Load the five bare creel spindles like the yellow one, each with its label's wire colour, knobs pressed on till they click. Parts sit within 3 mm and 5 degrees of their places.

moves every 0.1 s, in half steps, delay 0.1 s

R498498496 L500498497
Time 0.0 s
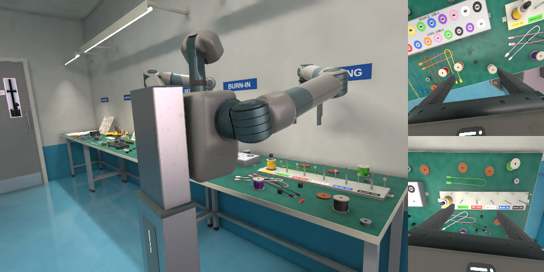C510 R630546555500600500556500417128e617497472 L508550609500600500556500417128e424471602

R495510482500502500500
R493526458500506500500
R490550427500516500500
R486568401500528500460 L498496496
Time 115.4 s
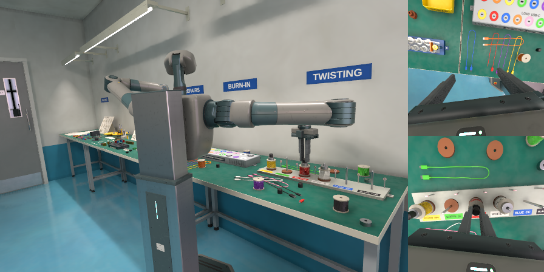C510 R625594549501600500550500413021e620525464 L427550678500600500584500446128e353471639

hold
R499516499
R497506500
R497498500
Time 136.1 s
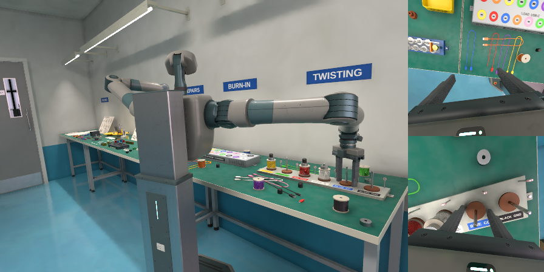C510 R658613511500600500531500405070e610519446 L428549678500600500584500446128e353471638

R496390502
R489374517e496500493
R476376543
R462396572
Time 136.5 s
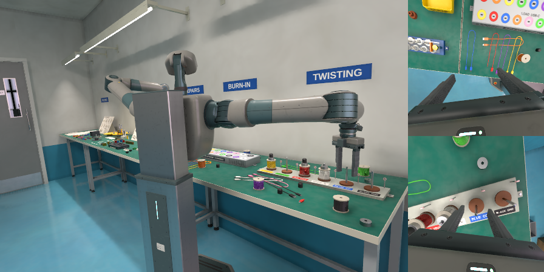C510 R658598512500600500530500405070e608518444 L428549678500600500584500446128e353471638

R447426599500498500500
R439458616
R432484626500496500500
R431498628500496500500
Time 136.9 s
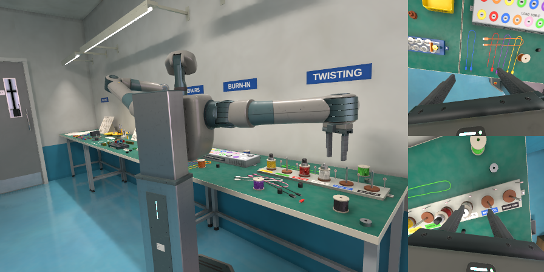C510 R651585525500600500531500405070e612520449 L428549678500600500584500446128e353471638

R430506629500494500500
R431508630
R430510632501494501500
R430510632501494501504e545520618
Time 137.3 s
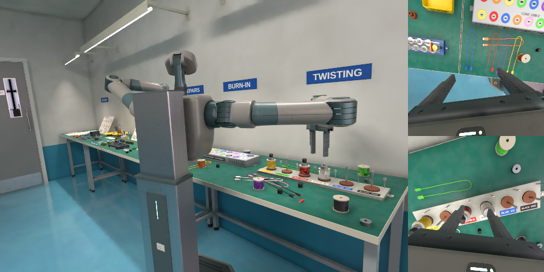C510 R640585546501600500533500406070e620524464 L428549678500600500584500446128e353471638

R428510630501494501500e540518624
R430510629500494500500e534522626
R430510629500494500500e529524632
R431510630500494500500e523522635
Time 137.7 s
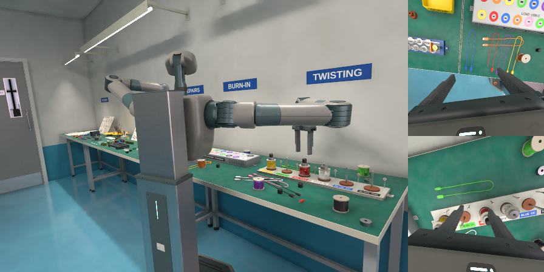C510 R630587567500600500536500407074e627527483 L428550678500600500584500446128e353471638

R431510630501494501500
R431510630501494501500
R431508630501492499500
R432510629
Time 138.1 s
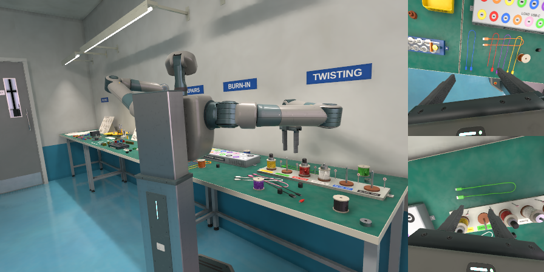C510 R619589588500600500539500408074e630531504 L427550678500600500584500446128e353472638

R431510630501494499500
R430510629501494501500
R430510629501494501500
R432510629503494500500
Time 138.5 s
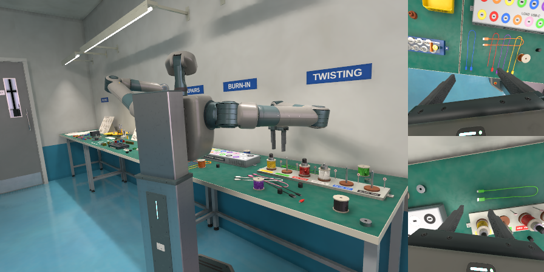C510 R608591609500600499543499410074e628533527 L427550678500600500584500446128e353472638

R432510629501494499500
R432510629501494499500
R431508630501494499500
R431510630503494500500
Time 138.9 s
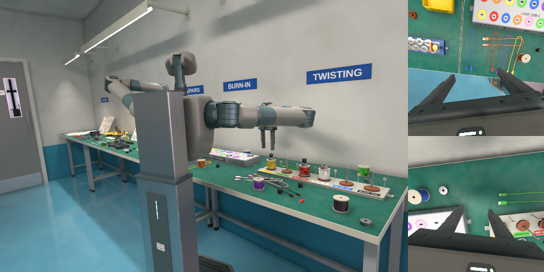C510 R597593630500600499546499411074e622535549 L427550678500600500584500446128e353472638

R432510629
R431510628503496500500
R434510628501496499500
R434512625501496499500
